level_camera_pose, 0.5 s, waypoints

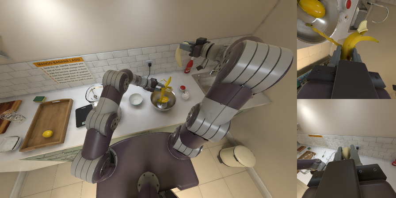R 199 297 559, -59 21 78, 79 1 61, 25. L 104 614 512, 83 54 15, 50 -83 26, 36. Base. Head -12 56. Camera 1852, 0 83 55, 100 0 0
R550574390441521578579501561025 L526654378583554515550417526036 B500500500 E500500

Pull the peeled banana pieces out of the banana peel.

R550574390440521577579501561023 L527673379583554516549417526026
